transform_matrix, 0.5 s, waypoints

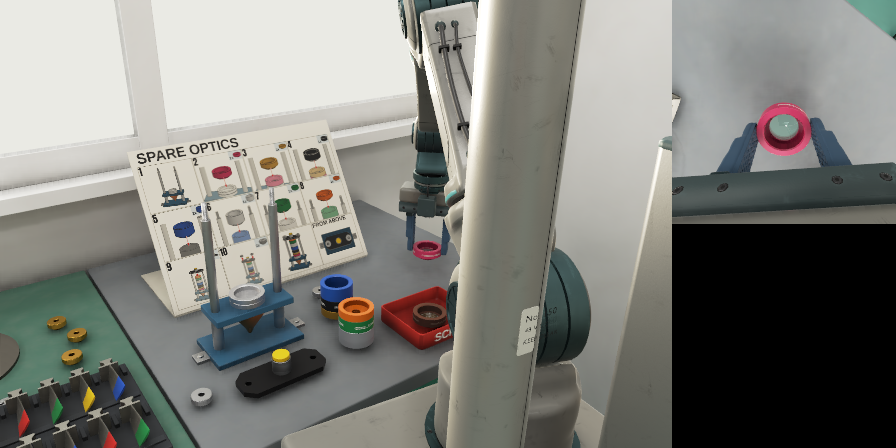R 542 -231 58, 1 1 -100, -71 -71 -1, 55. Camera -319 378 541, 83 -40 -39, -44 -90 -1
matrix: 0.706 -0.708 0.008 0.542 -0.708 -0.706 0.006 -0.231 0.001 -0.010 -1.000 0.058; gripper: 0.055

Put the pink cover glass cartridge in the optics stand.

matrix: 0.705 -0.709 0.004 0.462 -0.709 -0.705 0.007 -0.057 -0.002 -0.008 -1.000 0.131; gripper: 0.045
